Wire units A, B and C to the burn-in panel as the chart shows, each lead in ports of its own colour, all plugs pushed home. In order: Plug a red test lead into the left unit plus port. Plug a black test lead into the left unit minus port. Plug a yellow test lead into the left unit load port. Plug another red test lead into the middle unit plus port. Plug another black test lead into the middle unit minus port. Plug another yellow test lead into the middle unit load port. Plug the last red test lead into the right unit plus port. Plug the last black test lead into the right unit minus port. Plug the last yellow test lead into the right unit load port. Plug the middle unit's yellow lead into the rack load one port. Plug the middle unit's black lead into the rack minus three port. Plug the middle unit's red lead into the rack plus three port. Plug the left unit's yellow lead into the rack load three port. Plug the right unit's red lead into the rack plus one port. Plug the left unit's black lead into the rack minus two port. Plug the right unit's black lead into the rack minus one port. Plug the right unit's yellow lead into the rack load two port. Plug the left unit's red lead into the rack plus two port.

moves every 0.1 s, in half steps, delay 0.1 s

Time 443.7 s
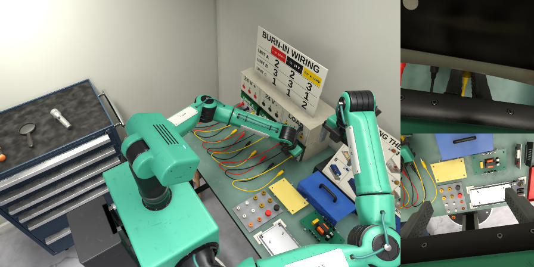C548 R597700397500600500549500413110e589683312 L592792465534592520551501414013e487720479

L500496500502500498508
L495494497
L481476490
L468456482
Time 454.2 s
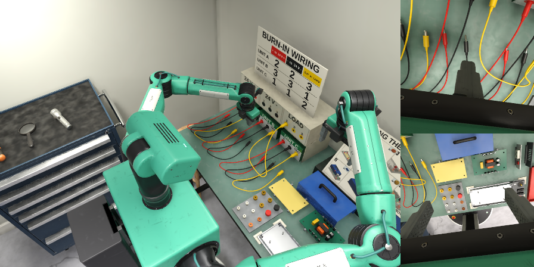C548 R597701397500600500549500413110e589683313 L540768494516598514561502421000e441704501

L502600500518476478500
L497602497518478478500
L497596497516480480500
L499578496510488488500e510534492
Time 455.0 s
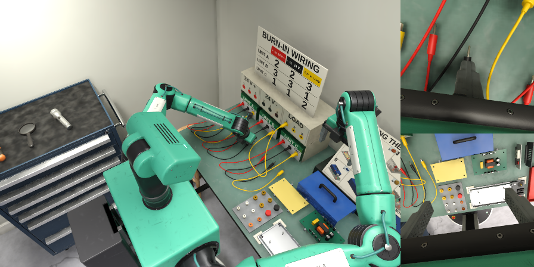C548 R597701397500600500549500413110e589683312 L541797494528591531574500433008e441716499

hold
hold
L499498496
L499506496
L500514498
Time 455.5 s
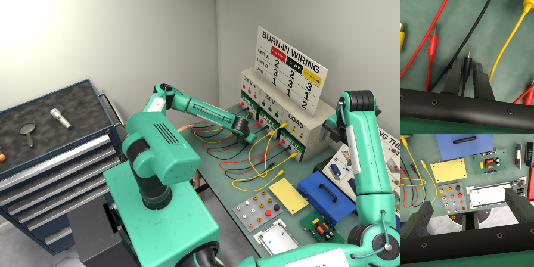C548 R597700397500600500549500413110e589683312 L541797494528591531574500433019e441717499

L500516498
L500512498
hold
hold
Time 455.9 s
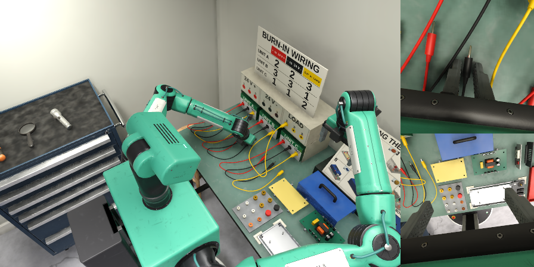C548 R597700397500600500549500413110e589683312 L541800494528591531574500433019e441718498

hold
L498506498500500500488
hold
hold
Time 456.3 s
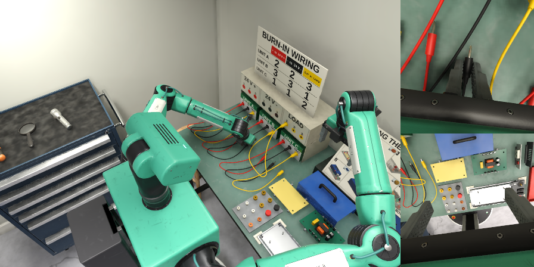C548 R597700397500600500549500413110e589683312 L541800494528591531574500433011e441718498

hold
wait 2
L481498478
L462488457
L456462450500504500500
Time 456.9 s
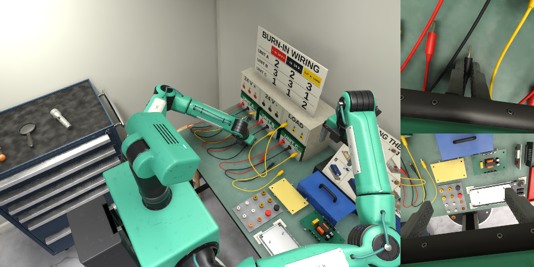C548 R597701397500600500549500413110e589683312 L539800492528591531574500433011e438718499

L464432459500510500500e471470508
L478408472500516500500e472456510
L490394484498520502500e473452510
L496388491500522502500e477454507
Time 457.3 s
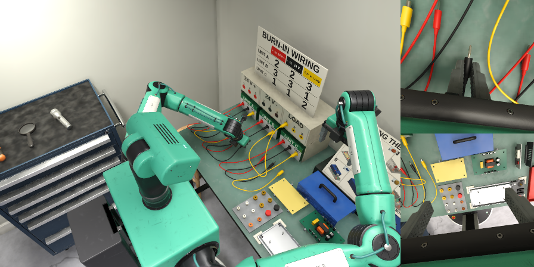C548 R597700397500600500549500413110e589683312 L532785484531591529568500427011e431710501

L499386494500522500500
L503394495500522500500
L514404499500522500500
L533426509500516502500
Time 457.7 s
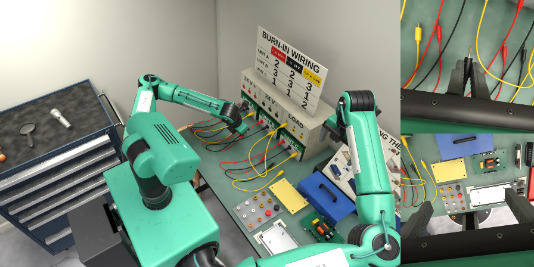C548 R597700397500600500549500413110e589683312 L532763483535591523556500417011e427702501

L553448519500508500500
L576472529500504500500e567492498
L588490536e579496495
L592506539e584502492
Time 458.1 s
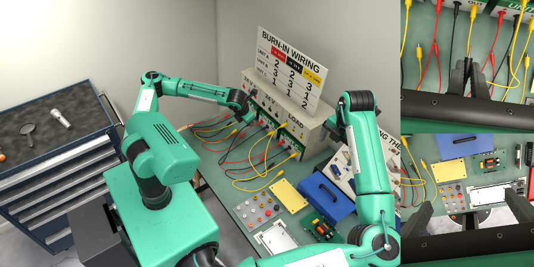C548 R597700397500600500549500413110e589682312 L545754489535591520550500413011e438700501

L586518539
L566526531
L541530520
L519520510
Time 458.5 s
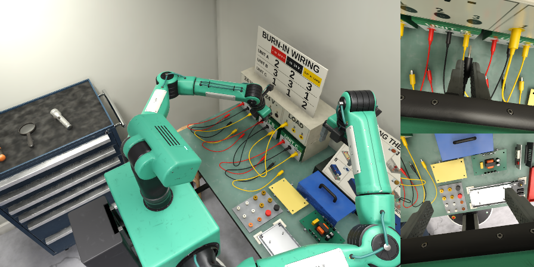C548 R597700397500600500549500413110e588683313 L561758496535591520550500413011e451703499

L505506503
hold
hold
hold
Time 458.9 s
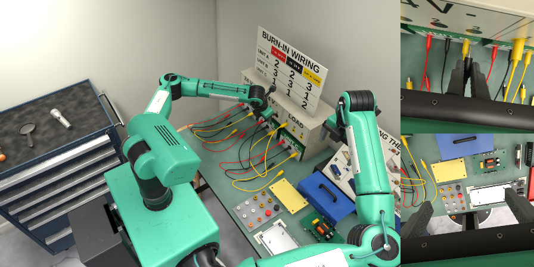C548 R597700397500600500549500413110e588683313 L563760497536591521550500414011e451703499

hold
hold
hold
hold
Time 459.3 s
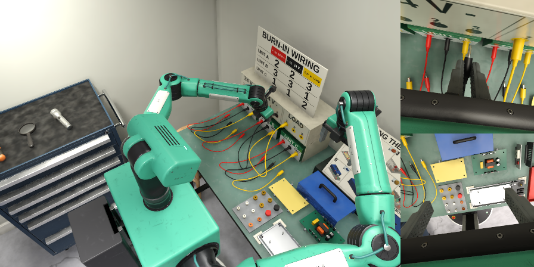C548 R597700397500600500549500413110e588683313 L563760497535591521550500414011e452703499

hold
hold
hold
L509496502
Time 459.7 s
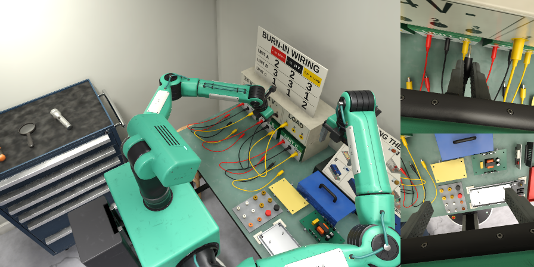C548 R597700397500600500549500413110e588683313 L563760497535591521550500414011e452703499

L520496508
L523496509
L518496508
L518496508
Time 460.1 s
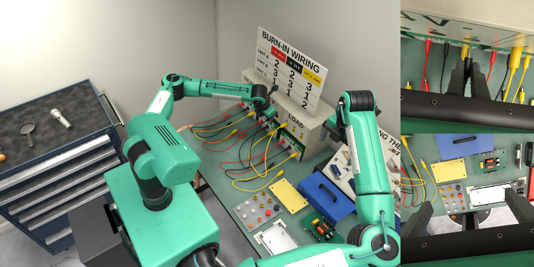C548 R597701397500600500549500413110e588683313 L566760499535591521550500414011e455703498

L518496508
L521496510
L523496513
L518496508
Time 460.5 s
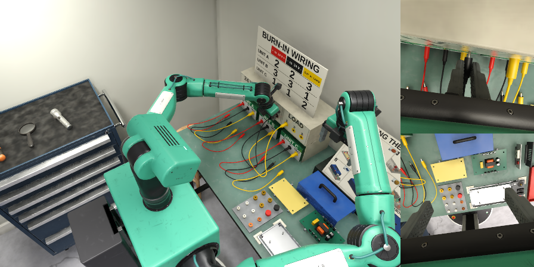C548 R597700397500600500549500413110e588683313 L570760501535592520550500413011e459704497

hold
hold
hold
L502496502
L500496500502500498514
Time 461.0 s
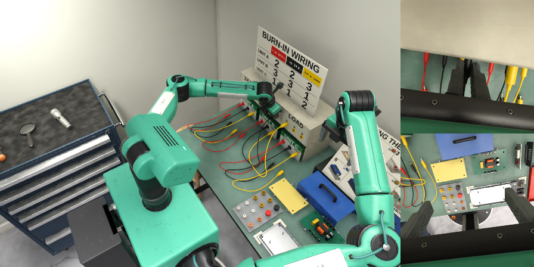C548 R597700397500600500549500413110e588683313 L571760502534592520550500413011e460704497

L500496498502500498508
hold
hold
L495494495
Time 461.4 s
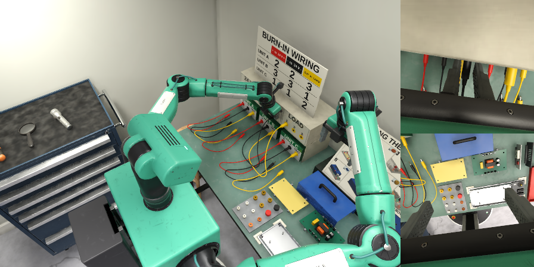C548 R597701397500600500549500413110e588683313 L572760502535591521550500413019e459704497

L486476491
L473458487
L443460494495500507500e468476511
L414478500491500516500
